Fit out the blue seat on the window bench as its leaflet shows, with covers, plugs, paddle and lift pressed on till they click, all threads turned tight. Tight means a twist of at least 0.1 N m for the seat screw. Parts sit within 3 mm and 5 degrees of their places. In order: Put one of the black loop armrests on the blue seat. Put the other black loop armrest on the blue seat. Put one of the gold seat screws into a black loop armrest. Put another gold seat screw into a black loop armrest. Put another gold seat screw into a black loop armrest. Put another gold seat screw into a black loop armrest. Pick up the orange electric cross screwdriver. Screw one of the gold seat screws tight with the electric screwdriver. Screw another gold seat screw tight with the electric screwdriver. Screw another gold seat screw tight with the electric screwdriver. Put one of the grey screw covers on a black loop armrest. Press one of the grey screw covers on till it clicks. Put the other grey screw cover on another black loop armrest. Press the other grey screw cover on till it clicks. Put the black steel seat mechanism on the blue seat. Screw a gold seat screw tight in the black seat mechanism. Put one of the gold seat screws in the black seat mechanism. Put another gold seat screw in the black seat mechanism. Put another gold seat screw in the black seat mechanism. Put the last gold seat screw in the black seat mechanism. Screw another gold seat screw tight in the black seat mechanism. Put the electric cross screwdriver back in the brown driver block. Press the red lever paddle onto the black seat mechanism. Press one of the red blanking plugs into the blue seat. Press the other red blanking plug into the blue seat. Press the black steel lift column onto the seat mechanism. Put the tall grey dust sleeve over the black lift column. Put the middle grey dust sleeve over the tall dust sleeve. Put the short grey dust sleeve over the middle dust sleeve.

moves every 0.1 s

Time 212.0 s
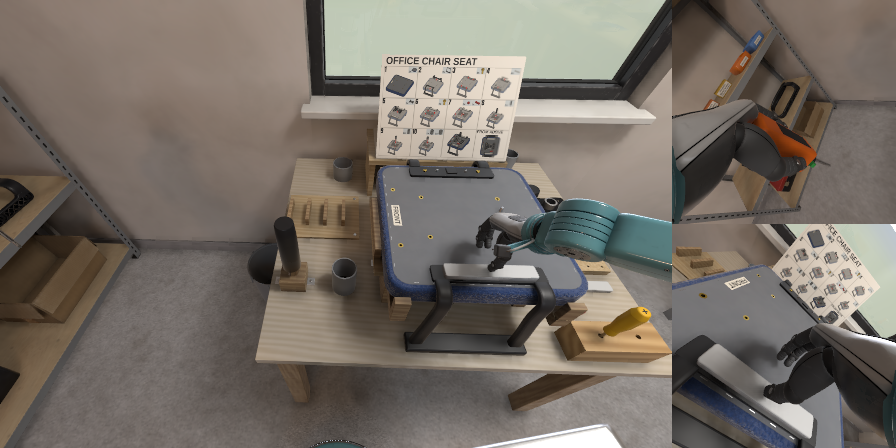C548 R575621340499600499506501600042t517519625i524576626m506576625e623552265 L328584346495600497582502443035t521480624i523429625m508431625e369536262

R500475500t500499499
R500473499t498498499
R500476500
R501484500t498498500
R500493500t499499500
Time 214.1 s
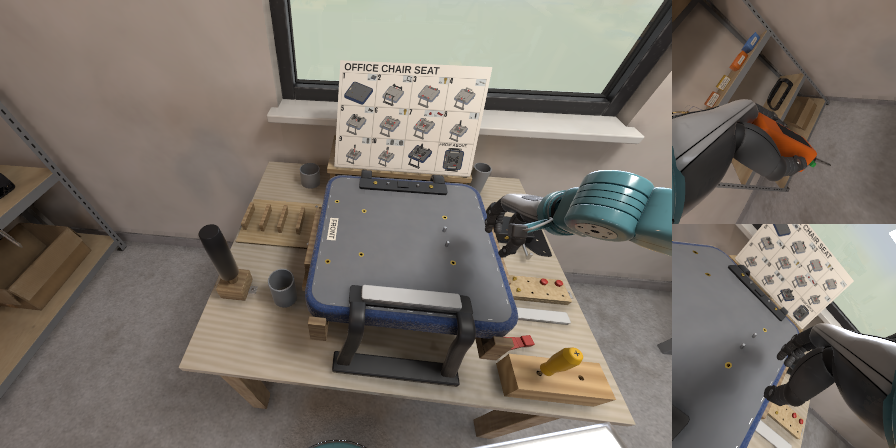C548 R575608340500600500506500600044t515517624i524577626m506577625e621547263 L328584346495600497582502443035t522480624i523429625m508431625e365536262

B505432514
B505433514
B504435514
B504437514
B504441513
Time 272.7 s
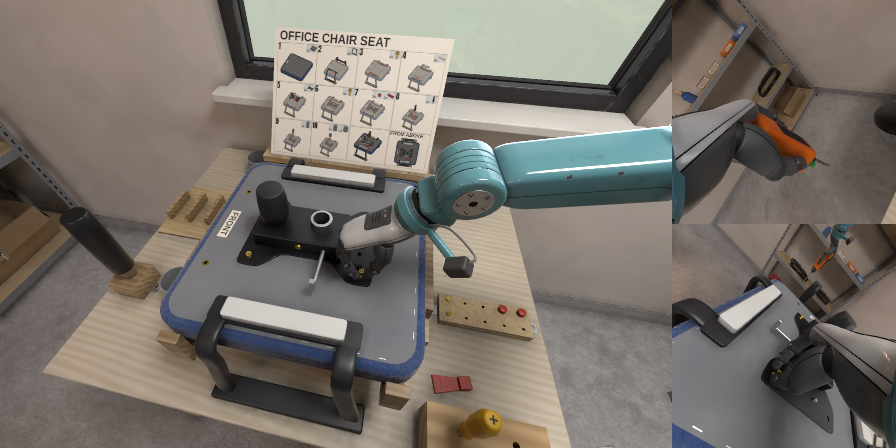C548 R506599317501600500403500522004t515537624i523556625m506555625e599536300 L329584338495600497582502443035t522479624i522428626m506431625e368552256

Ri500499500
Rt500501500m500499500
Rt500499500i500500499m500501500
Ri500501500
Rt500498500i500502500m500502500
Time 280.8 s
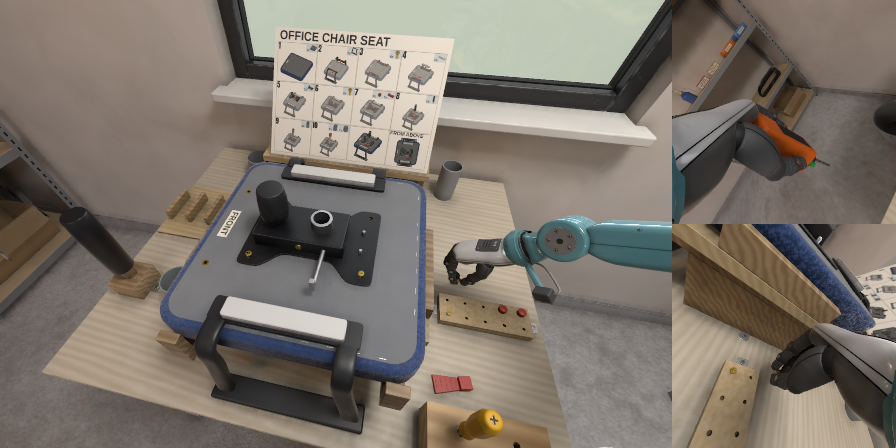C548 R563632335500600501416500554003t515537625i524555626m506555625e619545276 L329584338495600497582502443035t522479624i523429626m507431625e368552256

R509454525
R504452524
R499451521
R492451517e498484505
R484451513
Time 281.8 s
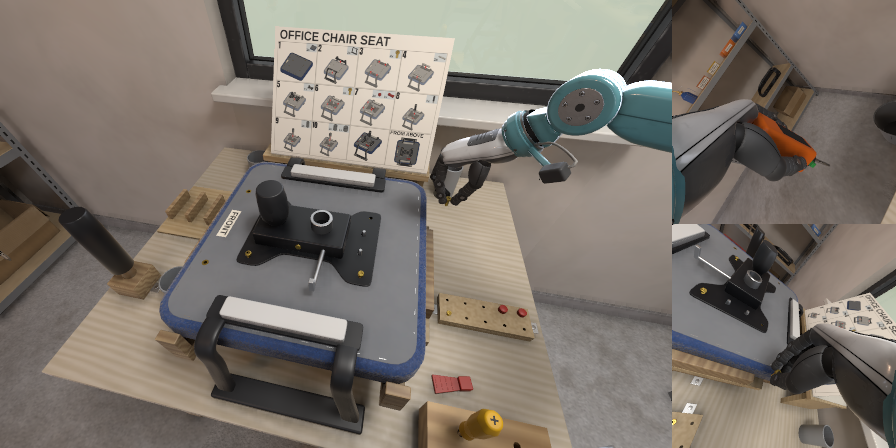C548 R544586348501600501416500554003t515537625i524555626m506555625e615531283 L329583338495600497582502443035t522479624i523429626m507431625e368552256

R450482498
R448491498
R448503501
R452513504
R463523506500499501500e471503523
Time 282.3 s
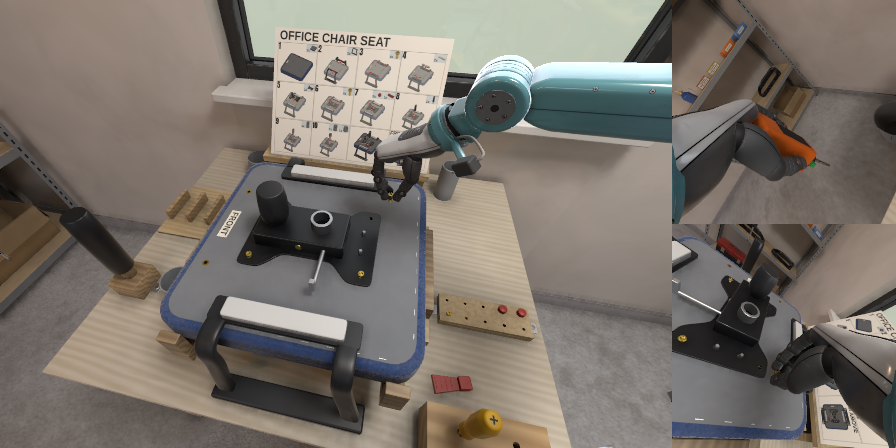C548 R518586349501600500416500554003t515537625i524555626m506555625e601526297 L329584338495600497582502443035t522479624i523429626m507431625e368552256

R475527506
R488522503
R497515500
hold
R501502500
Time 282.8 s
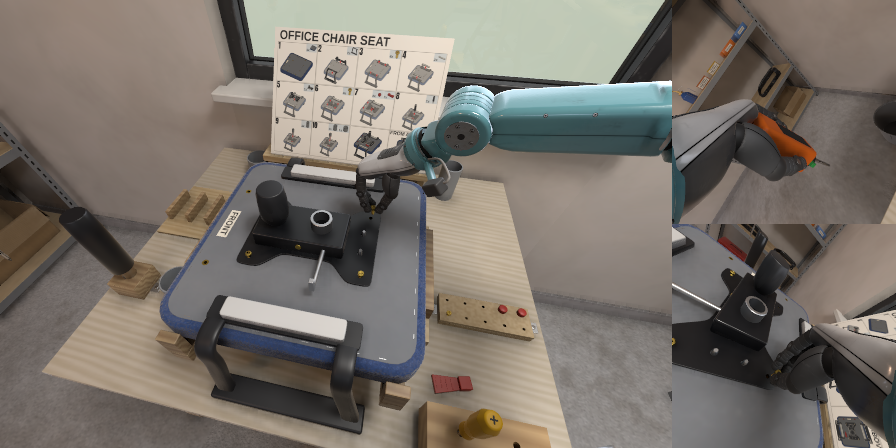C548 R513595350500600500416500554003t515537625i524555626m506555625e594529302 L329584338495600497582502443035t522479624i523429626m507431625e368552256

hold
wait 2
R500502500 Lt499458483i499524492m498520491
R499504499
R499505499
R499505499
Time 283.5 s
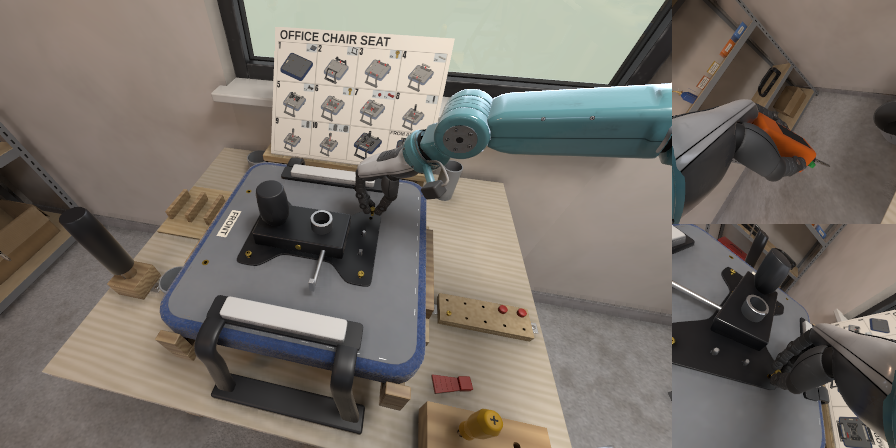C548 R513596350500600500416500554003t515537625i524555626m506555625e594530302 L329584338495600497582502443035t521480624i524429626m506431625e368552256

hold
hold
R500500500
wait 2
R500502500
R500504500
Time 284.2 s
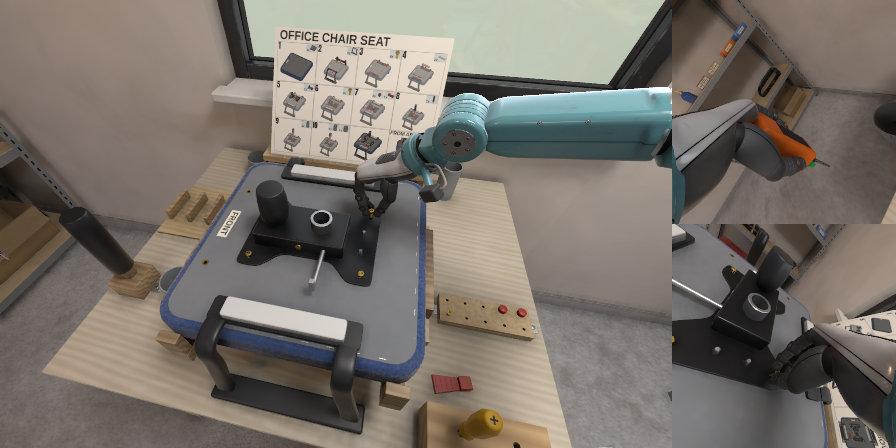C548 R513597350500600500416500554003t515537625i524555626m506555625e594530302 L329584338495600497582502443035t521480624i524429626m506431625e368552256

R500505500
R500505500
hold
hold
hold
Rt501502500i500498500
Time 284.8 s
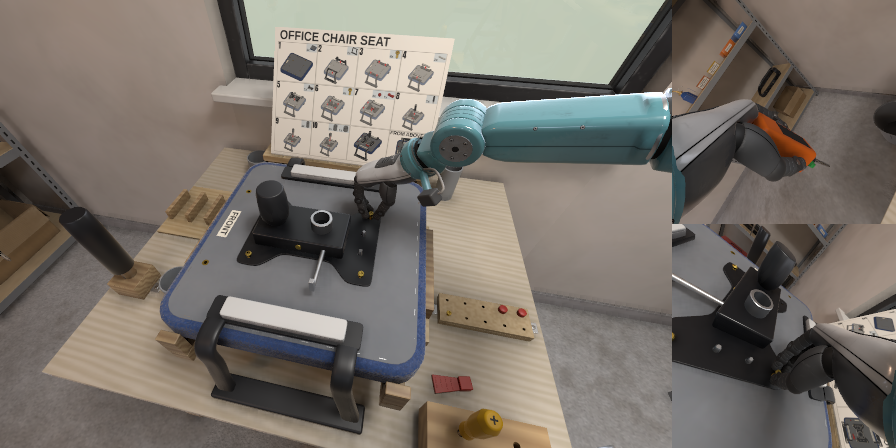C548 R513599350500600500416500554003t515537625i524555626m506555625e594531303 L329584338495600497582502443035t521480624i524429626m506431625e368552256

Rt499500500i500499500 Lt501458483i497524492
Rt500499500i500501500m500501500
Rt500498500i500502500m500502500
Rt500498500i500503500m500503500
Rt500497500i500503500m500504500
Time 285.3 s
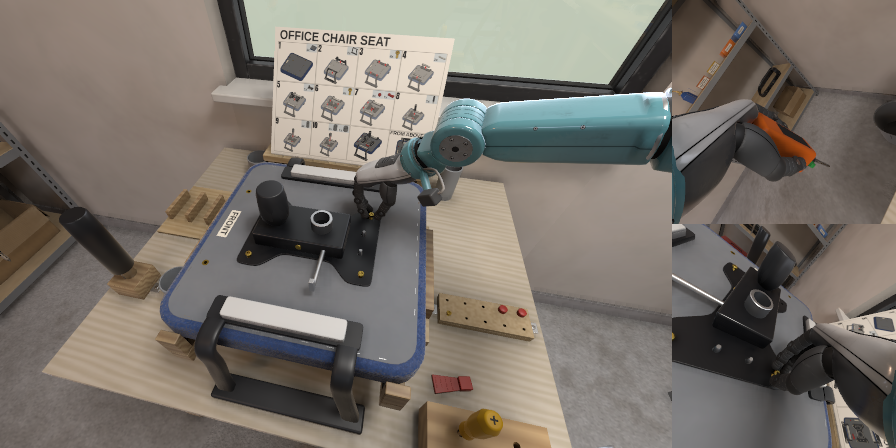C548 R513599350500600500416500554007t515535625i524557626m506557625e594531303 L329584338495600497582502443035t521479624i524429626m506431625e368552256

Rt500493499i500509499m500508500
Rt500492499i500510499m500509500
Rm500507500
Rt500497500i500503500
hold
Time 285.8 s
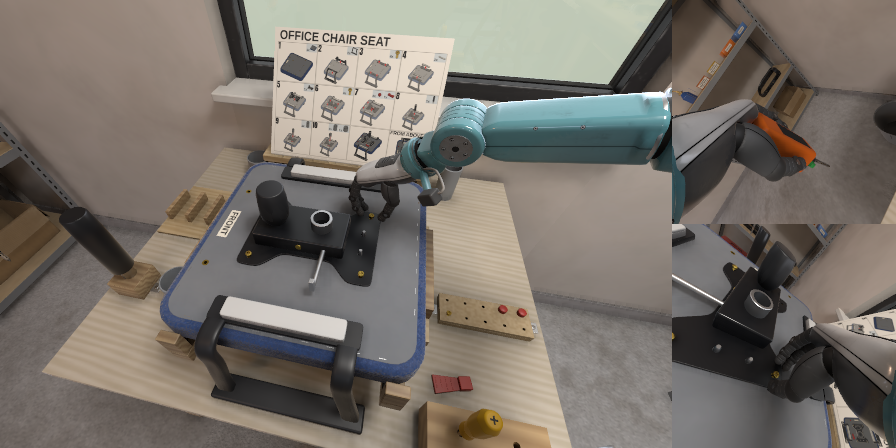C548 R513599350500600500416500554026t515526624i524568625m506567625e594531303 L329584338495600497582502443035t521479624i524429626m506431625e368552256

hold
R501498499
R501495499
R500488500
R500480500
R508475495
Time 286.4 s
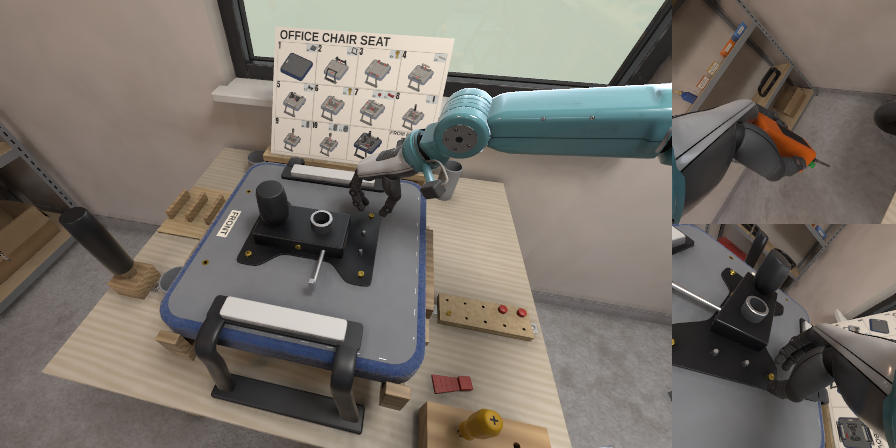C548 R513594350500600500416500554026t515526624i524567625m506567625e594529302 L329584338495600497582502443035t521479624i524429626m506431625e368552256

R522474486500499500500
R535481478500498501500e534493473
R543492475500497501500
R547503474500497500500 Lt502458483i497525492
R548511475
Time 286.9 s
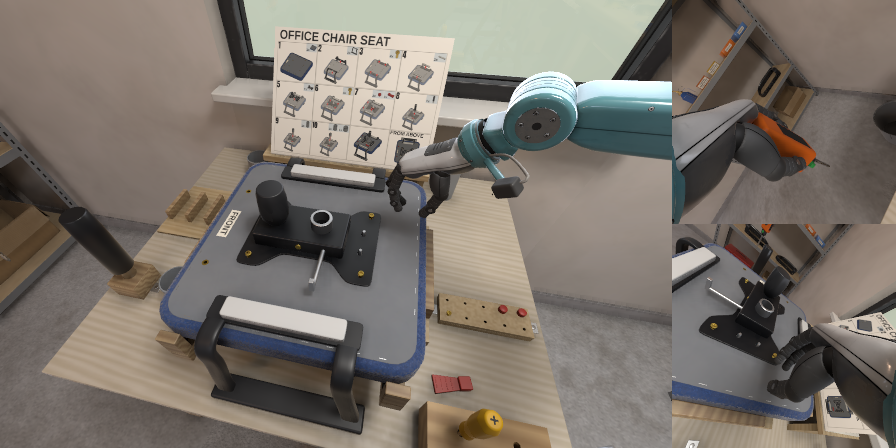C548 R531587339499600501414498551026t515526624i524567625m506567625e611528287 L329584338495600497582502443035t521479624i523429626m506431625e368552256

R546519476499499500500
R544526477499499500500
R541531479
R538536481
R532541483499501500500
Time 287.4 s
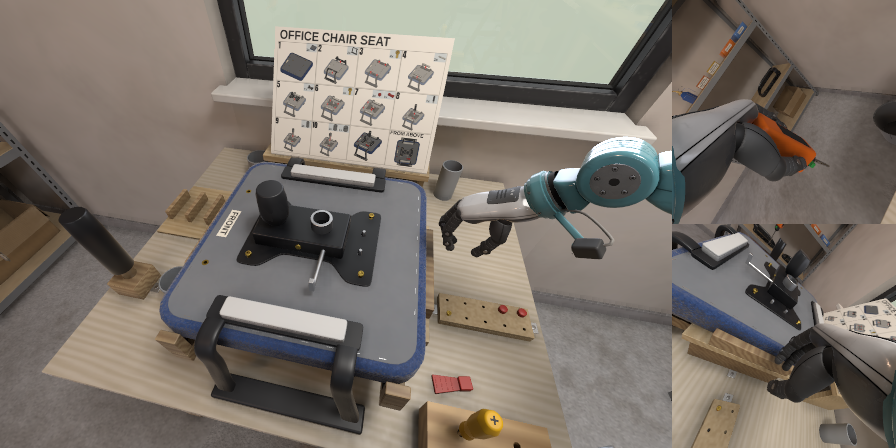C548 R553601327499600501413498550026t515526624i524567625m506567625e624536267 L329584338495600497582502443035t522479624i522428626m505431625e368552256

R526546486
R518550489500502499500
R510552492500503499500e496507509
R501552495500503499500e492507519
R496549498500502499500e489513523
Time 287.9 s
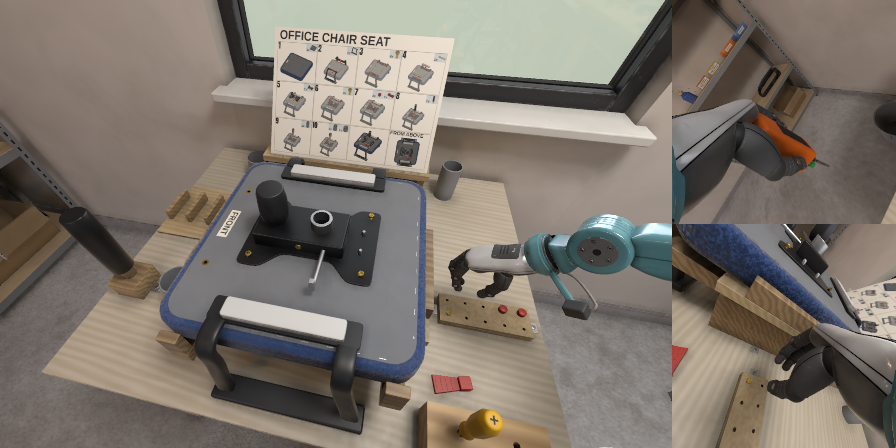C548 R561627322500600500415499553026t515526624i524567625m506567625e624541267 L329584338495600497582502443035t522479624i522428626m505431625e368552256

R494541499
R497529500500501500500
R499516500
hold
hold
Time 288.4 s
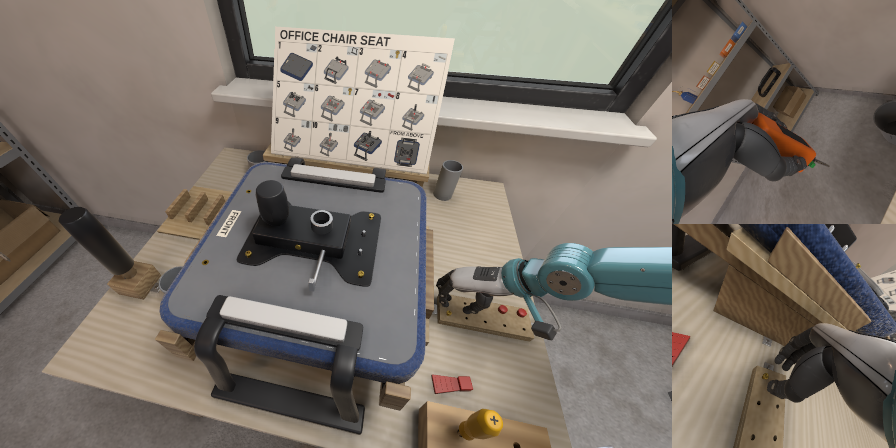C548 R559640322500600500416500554026t515526624i524567625m506567625e620546273 L329584338495600497582502443035t522479624i522428626m505431625e368552256

hold
R501500500
R500501500t500504500i500497500m500497500
R499507500t501503500i500499500m500499500
R498512499t501504500i500498500m500498500
R499516499t500501500
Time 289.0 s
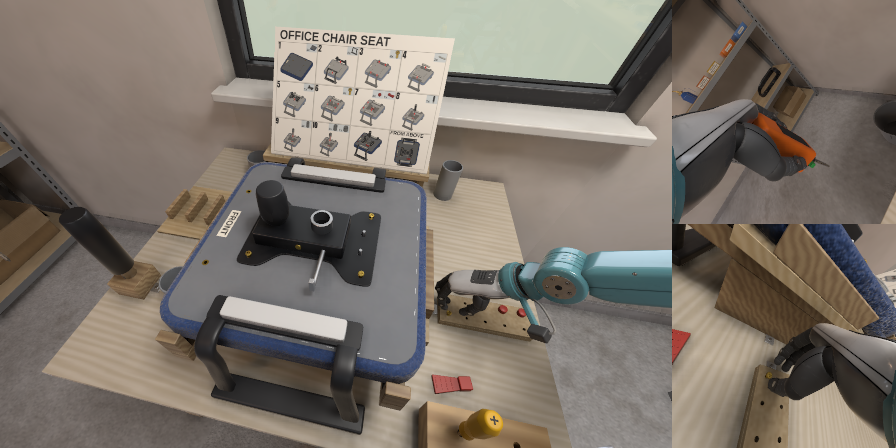C548 R559644322500600500416500554021t515530624i524565625m506565625e620547275 L329584338495600497582502443035t522479624i522428626m505431625e368552256

R499516500t500502500i500498500m500498500
R500514500t500501500i500498500
R500509500t500503499e498508500 Lt500458483
R500506499t499500500
R501504499t500499500
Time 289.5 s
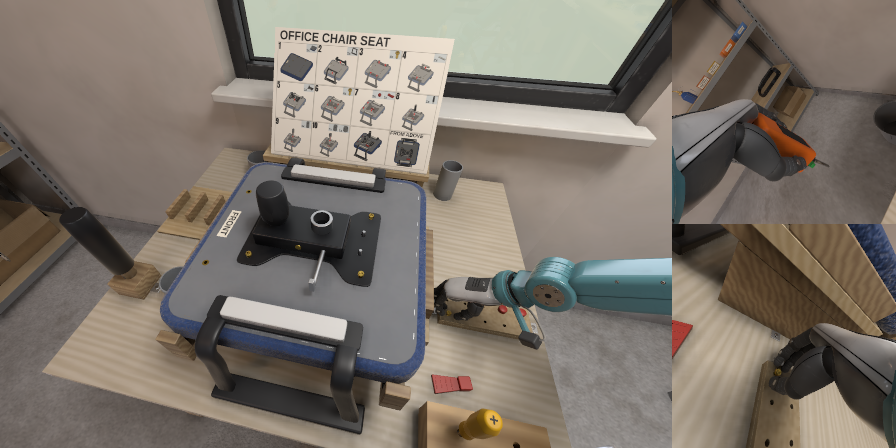C548 R558650322500600500416500554017t515532624i524563625m506564625e618551276 L329584338495600497582502443035t521479624i522428626m505431625e368552256

R501502501
hold
hold
hold
Rt499503500i500495500m500495500
hold
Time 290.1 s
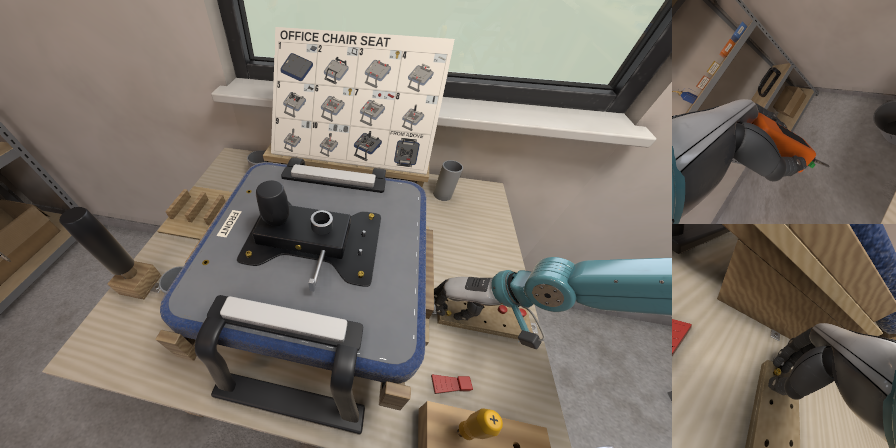C548 R558650322500600500416500554014t515532624i524561626m506561625e618551277 L329584338495600497582502443035t521479624i522428626m505431625e368552256

Rt500504500i500494500m500495500
Rt500504500i500494500m500495500
R500500499i500494500m500495500
Rt500503501i499493500m500495500
Rt500499500i499498499
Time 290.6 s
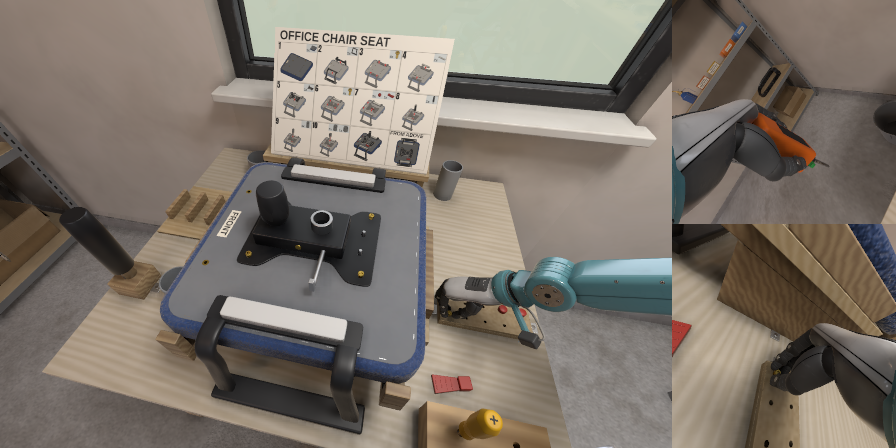C548 R558650322500600500416500554004t515535625i524554627m506554626e618551277 L329584338495600497582502443035t521479624i522428626m505431625e368552256

Rt501503499i499498499m500499499
R501501500m500500499
Rm500501499
hold
hold
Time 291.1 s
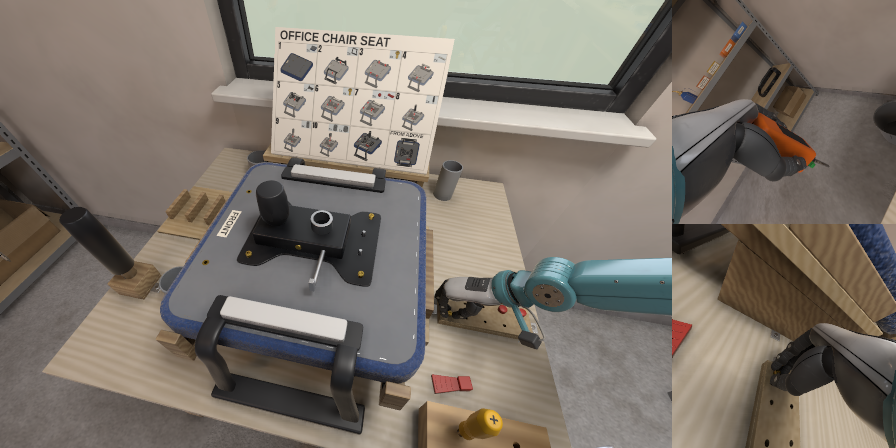C548 R558650322500600500416500554004t515536624i524555626m506555625e618551277 L329584338495600497582502443035t521479624i522428626m505431625e368552256

hold
hold
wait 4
R501500500
R501498500
R500495500
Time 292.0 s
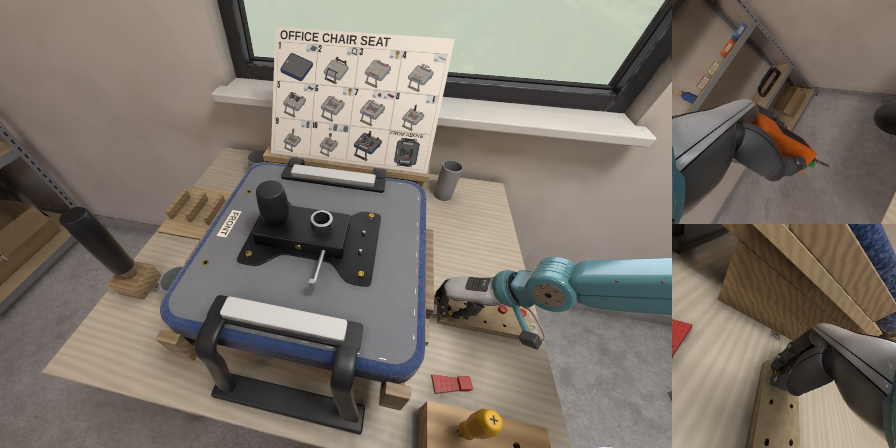C548 R559649322500600500416500554004t515536624i524555626m506555625e618551276 L329584338495600497582502443035t521479624i522428626m505431625e368552256

R500490500
R501482500
R502472501
R505462503
R509454506500499500500 Lt499458483m500520490
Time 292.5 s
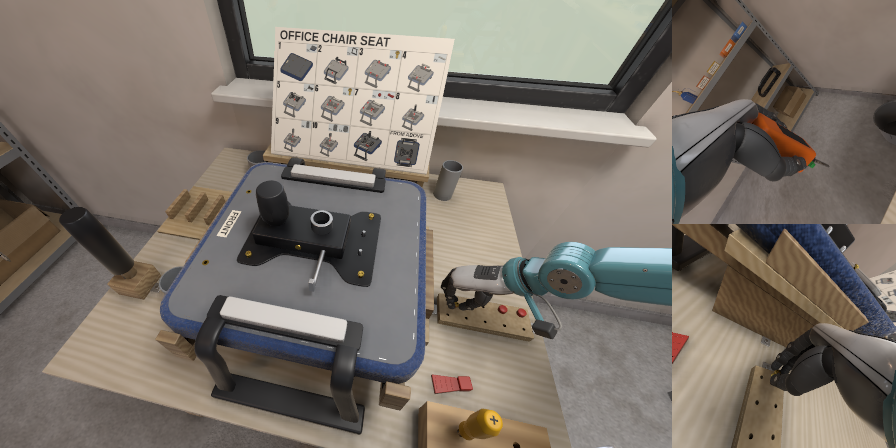C548 R560638322500600500416500554004t515536624i524555626m506555625e622546271 L329584338495600497582502443035t521479624i522428626m505431625e368552256

R510450510499498500500
R506450513499497500500
R499451516500497500500
R491452519500497500500
R483455522500497500500
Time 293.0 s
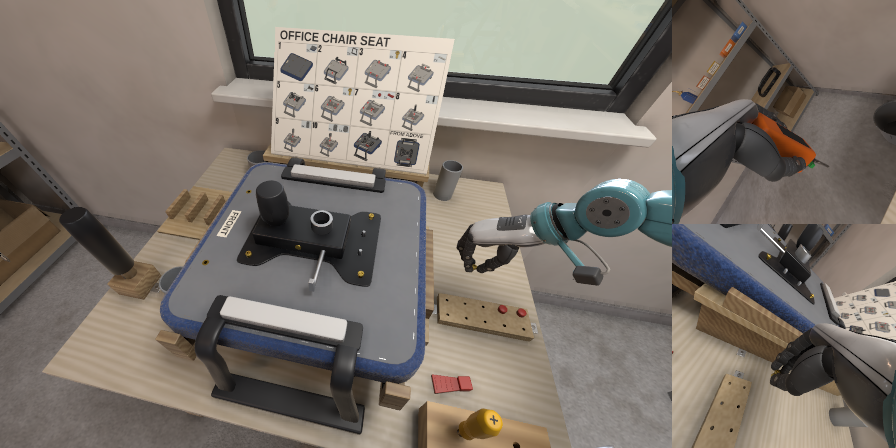C548 R561611330500600500414500550004t515536624i524555626m506555625e624540266 L329584338495600497582502443035t520479624i522429626m506431625e368552256

R476460524499497500500e489490525
R470465525499497500500e484490532
R465469525500497500500e481489533
R461473524500497500500e476489536
R458477524501497500500
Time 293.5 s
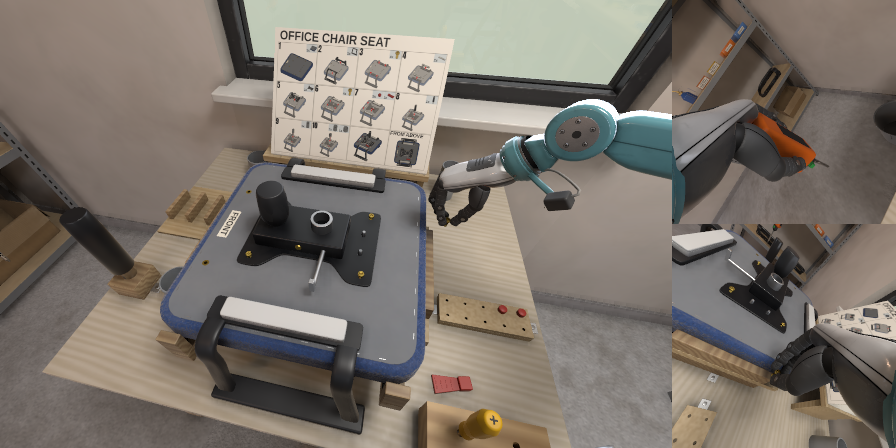C548 R545593343500600500411501545004t515536624i524555626m506555625e615534283 L329584338495600497582502443035t520479624i522429626m506431625e368552256

R456482523501497500500
R454484522500497501500
R452487519500496501500
R451490518501496500500e460493530
R450493517501496500500e458493527
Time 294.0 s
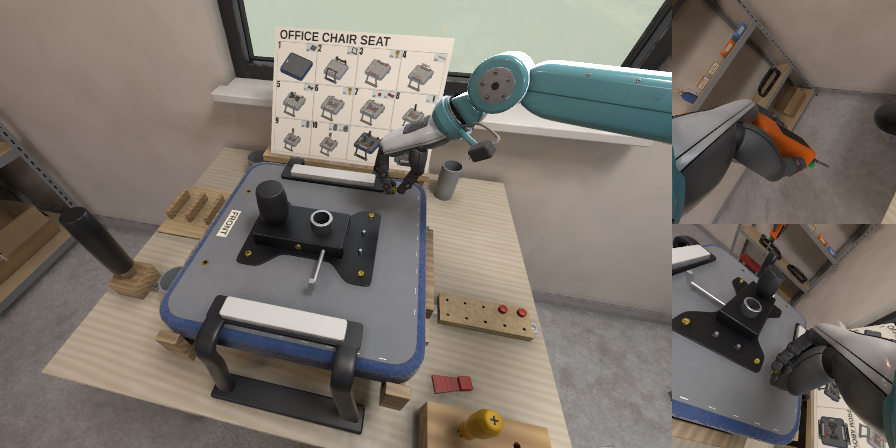C548 R520585354500600499408500539004t515536624i524555626m506555625e597531300 L329583338495600497582502443035t520479624i522429626m506431625e368552256

R450495516501496500500e457498524
R449497514500496501500e454501522
R448499511500495501500e453502518
R448502509501495500500e451503515
R448504507501495500500e449507512
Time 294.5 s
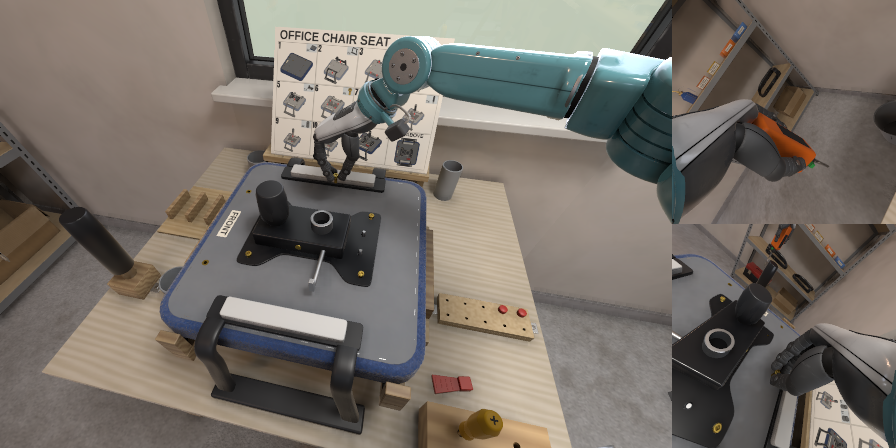C548 R493584361500600499405501531004t515536624i524555626m506555625e572531312 L329584338495600497582502443035t520479624i522429626m506431625e368552256

R448507504501495500500e449508508
R448510500501495500500e449508504
R453513498501496501500
R462518496501497501500
R476519497501498500500
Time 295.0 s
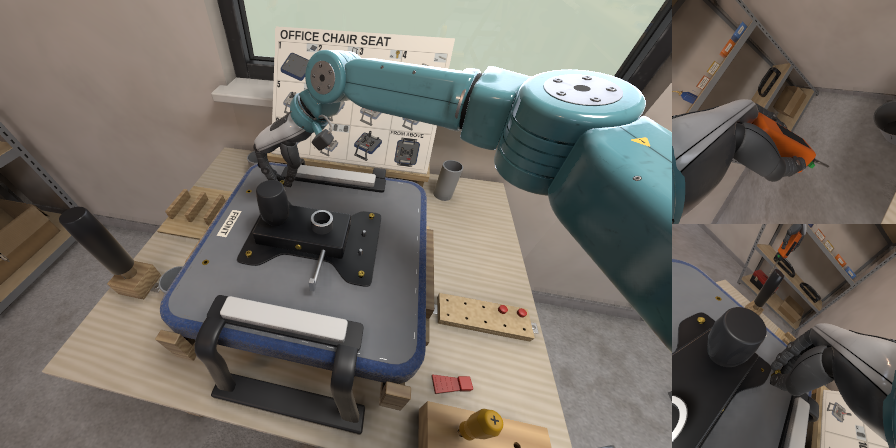C548 R468590362500600499403500524004t515536624i524555626m506555625e547536314 L329584338495600497582502443035t520479624i522429626m506431625e368552256

R490516499
R498510500
Lt501458484m500520491
hold
hold
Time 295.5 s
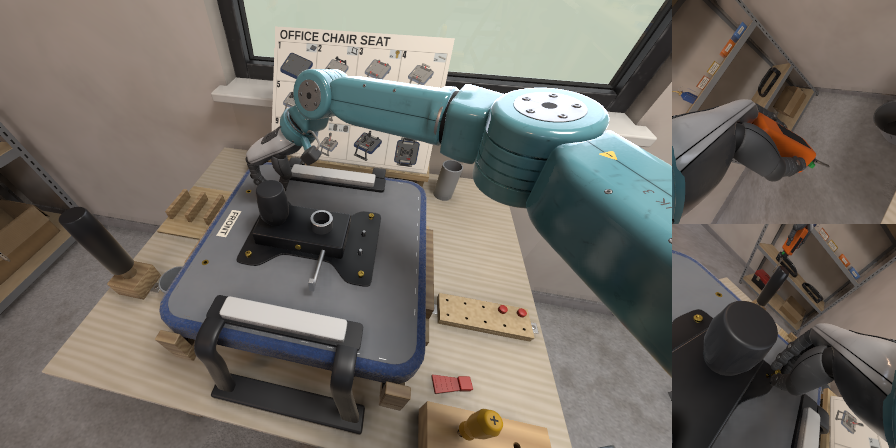C548 R465595361500600500403500523004t515536624i524555626m506555625e544539313 L329584338495600497582502443035t521480624i522429626m507431625e368552256

R500502500
R500504499
R500505499
R500504499
hold
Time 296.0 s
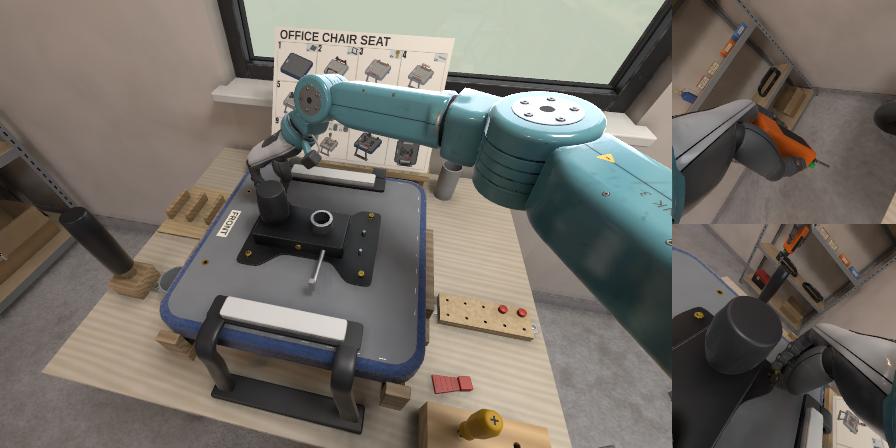C548 R465596361500600500403500523004t515536624i524555626m506555625e544540313 L329584338495600497582502443035t521480624i523429626m507431625e368552256

Lt502457483m498519491
hold
hold
R500502500
R500504500
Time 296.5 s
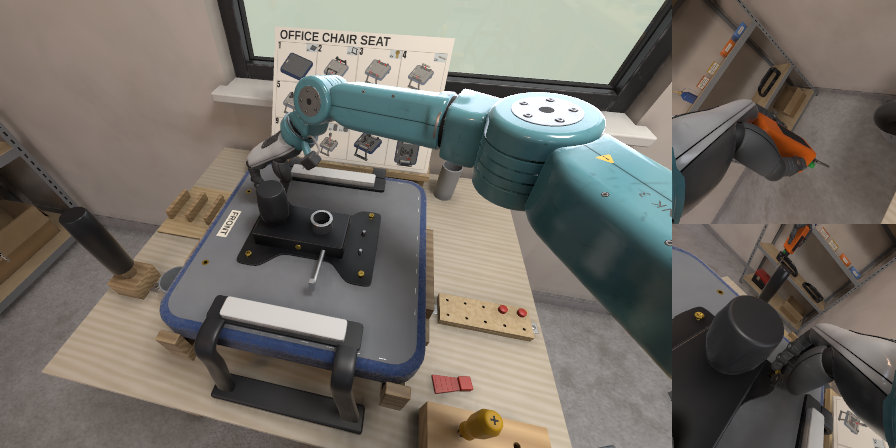C548 R465597361500600500403500523004t515536624i524555626m506555625e543540313 L329584338495600497582502443035t521480624i522429626m506431625e368552256

R500505499
R500505499
hold
hold
hold
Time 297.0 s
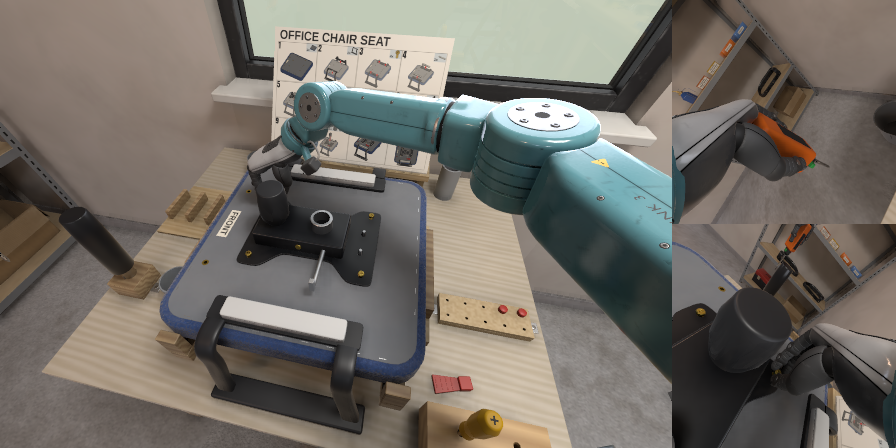C548 R464599361500600500403500523004t515536624i524555626m506555625e543542313 L329584338495600497582502443035t521480624i522429626m506431625e368552256

Rt500501499i500499499 L507490509500503500500
Rt500501500i500499500 L515481518500506500500
Rt500499500i500501500m500501500 L526474526500508500500
Rt500498500i500502500m500502500 L534471528500510500500
Rt500497500i500503500m500503500 L540470526500511500500
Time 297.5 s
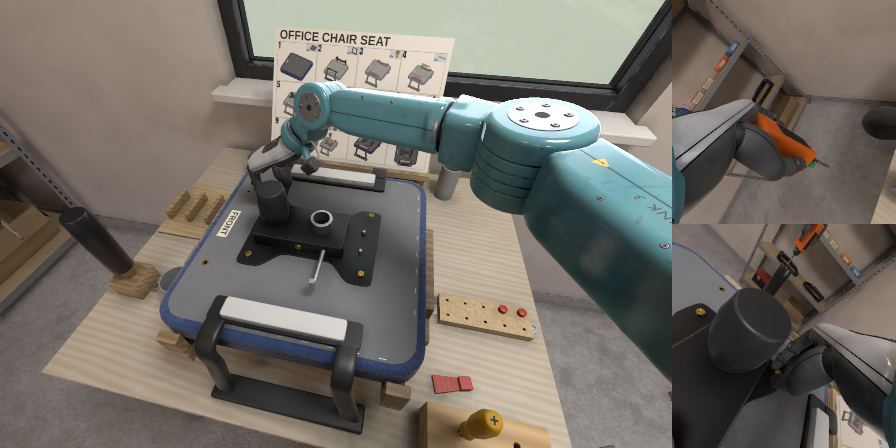C548 R464599361500600500403500523006t515535624i524556626m506556625e543541313 L339574347495600498575502434035t521480624i522429626m506431625e372549264

R500499500t500497500i500503500m500504500 L544472523500511500500
R500496500t500492500i499511499m500509500 L547474520500511500500
R500492500m500509500 L549476517500512500500
R501484500 L551478515500512500500
R504477499e505485501 L552480513500511500500e511493514
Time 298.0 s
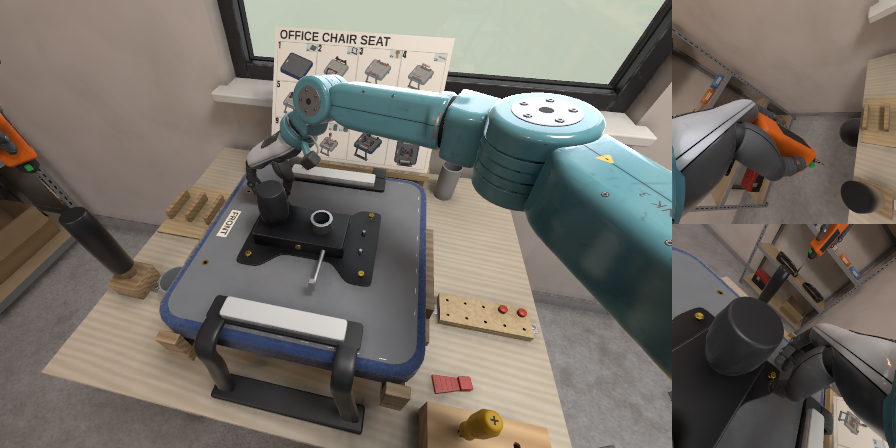C548 R464595361500600500403500523025t515527624i523567625m506566625e544540313 L364561357494600499560502420035t521480624i522429626m506431625e379545273

R517473500e520481502 L553482511500511500500e512493514
R533473500500502500500e536481503 L553482510500511500500e514493515
R547482500i500499500e548487501 L555485509500511499500
R553492500499503501500e551493498 L555486508500511499500
R555501500499503500500e550498494 L555489506500511500500
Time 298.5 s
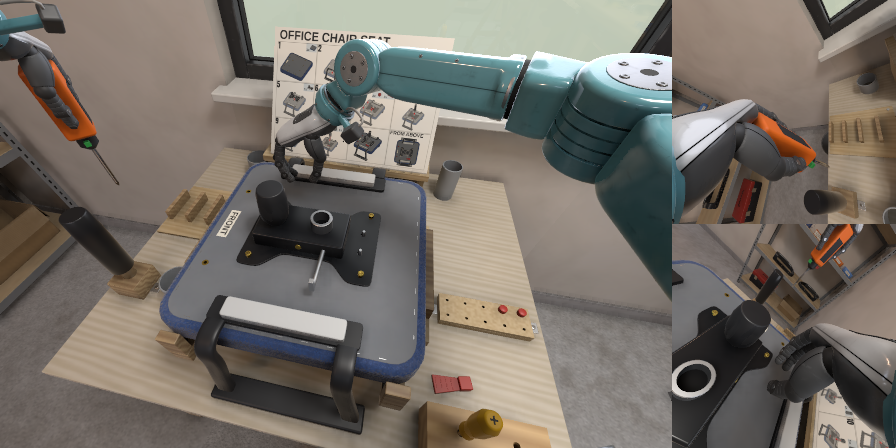C548 R482585361500600500403500526026t515526624i523567625m506567625e563532313 L392554362494600500543502410035t521480624i522429626m506431625e386543280

R555505500500503500500e548502491 L555489505500511500500
R555508499500503500500e547506488 L556491504500511500500
R554509500499503500500e542505486 L557493503500511500500
R544507500 L557496502499511499500
R531504500500501500500 L556498501499511499500
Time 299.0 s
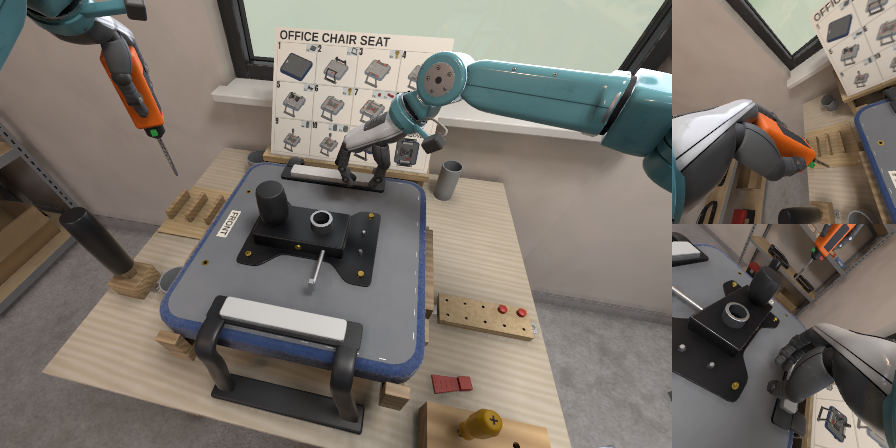C548 R510589361499600500405499530026t515526624i523567625m506567625e585534307 L422550364494600501524502403035t521480624i522429626m506431625e397541288

R516502499 L556501500500511500500
R506500500 L556502499500511500500
L556505497500512500500
L554509496500511500500
L551514495500510499500
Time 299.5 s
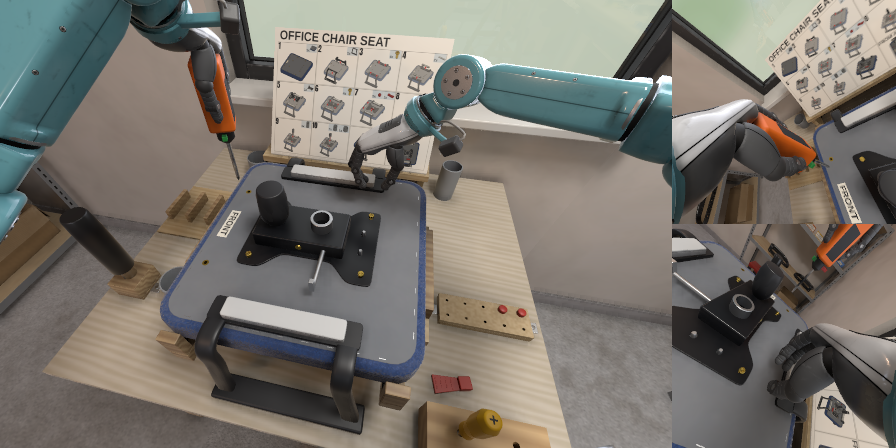C548 R514589360499600500405499531026t515526624i523567625m506567625e589535306 L451553363494600502504502400035t521480624i522429626m506431625e411543294

L544517495500509499500e514504504
L526517497500506500500e502500501
L509513499e497501499
L500508500e497503499
Le498502499
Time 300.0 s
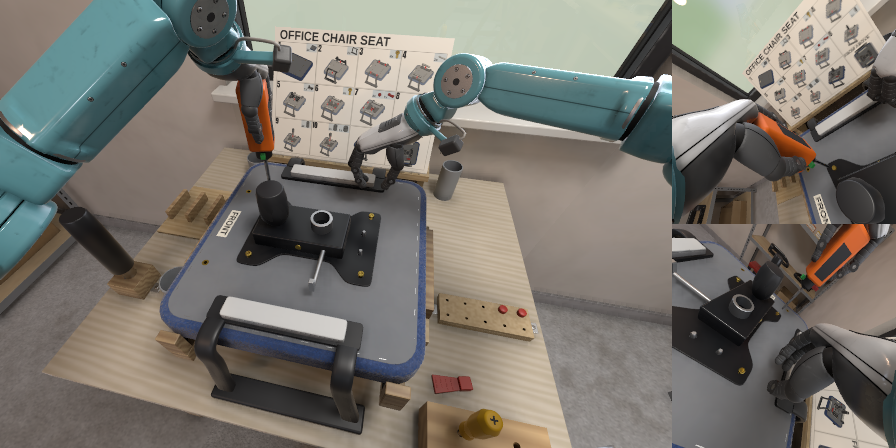C548 R514589360500600500405499531026t515526624i523567625m506567625e589534306 L464560362494600502495502400035t521480624i522429626m506431625e414545295

hold
hold
hold
L499500497499500497500
L498502495499500495500
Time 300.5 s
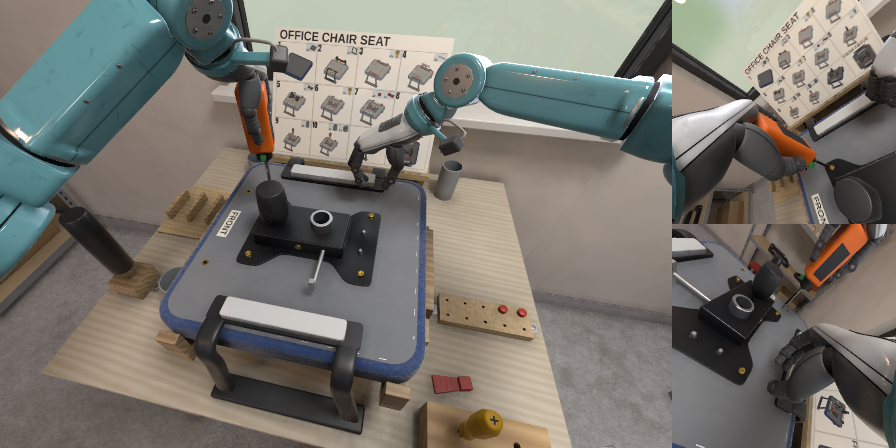C548 R514589360499600500405499531026t515526624i523567625m506567625e589534306 L463561361497600501495501400035t521480624i522429626m506431625e413545295

L498503495499500495500
L499503497499500496500
L500503498t503458482
L500503500
L500502500
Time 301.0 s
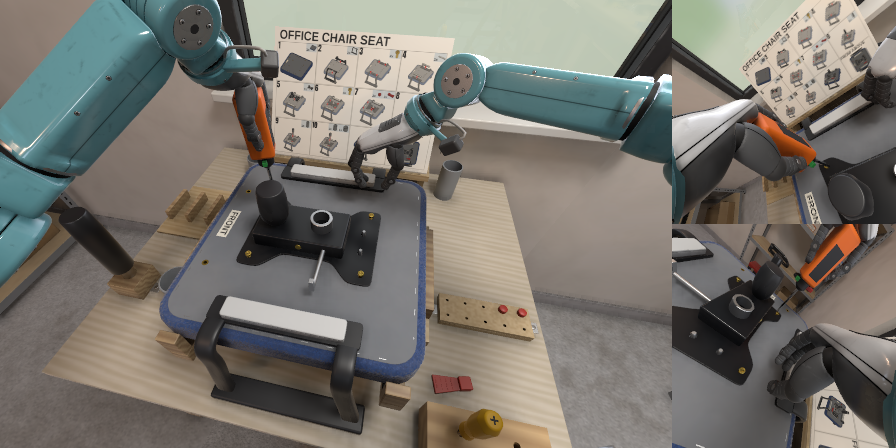C548 R514589360499600500405499531026t515526624i523567625m506567625e589534306 L463563360502600500495500400035t522480624i522429626m506431625e411548294

L500502501
L500502501
L500501501
L500500501
L500499502
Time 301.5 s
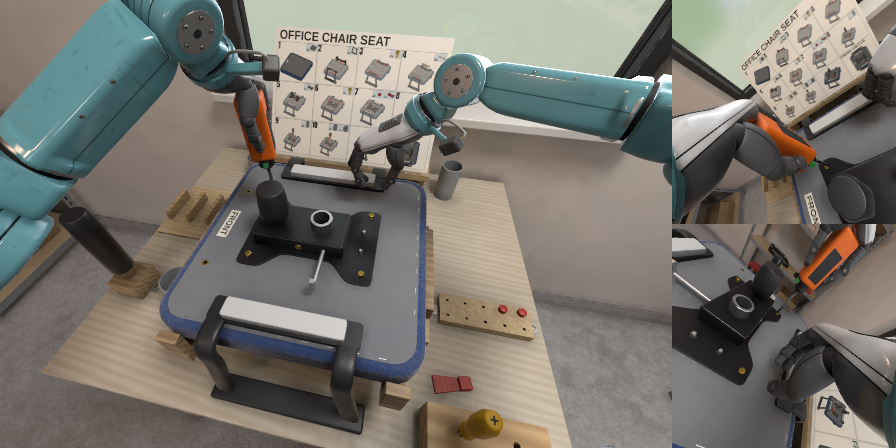C548 R514589360499600500405499531026t515526624i523567625m506567625e589534306 L463564361502600500495500400035t522480624i522429626m506431625e411549294

L500498503
L500498503
L500498503t501458483
L500499503
L500499503
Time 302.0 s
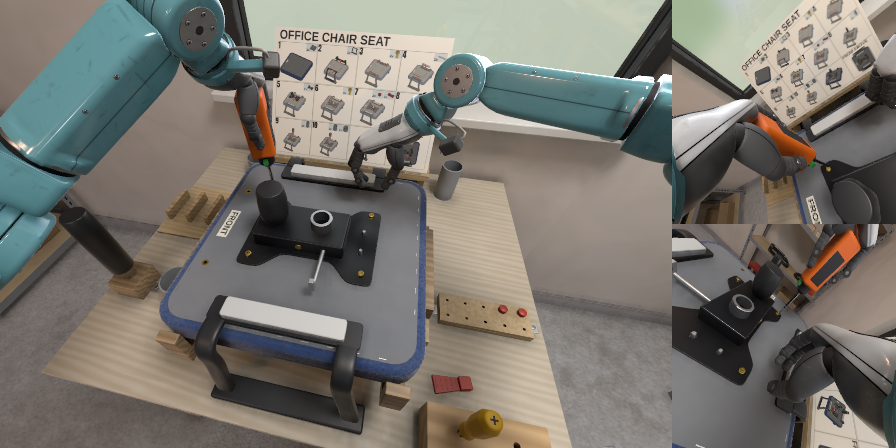C548 R514589360499600500405499531026t515526624i523567625m506567625e589534306 L463564362502600500495500400035t522480624i522429626m506431625e412548294

L500499503
L500499503
L499500502
hold
hold
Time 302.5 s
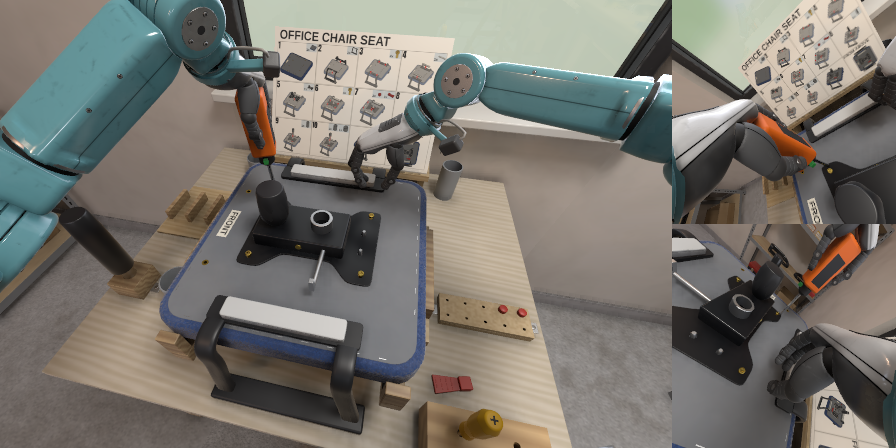C548 R514589360499600500405499531026t515526624i523567625m506567625e589534306 L463564363502600500495500400035t522480624i522429626m506431625e412548294

L500499499
L501499497
L501499496
L500499496t500458483
L500499497
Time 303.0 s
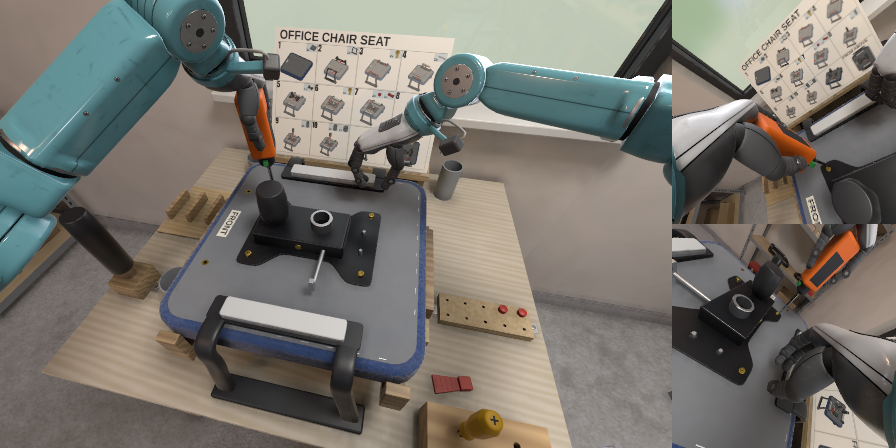C548 R514589360499600500405499531026t515526624i523567625m506567625e589534306 L463564362502600500495501400035t522480624i522429626m506431625e412548294

L500499497
hold
hold
L501496499
L501492499
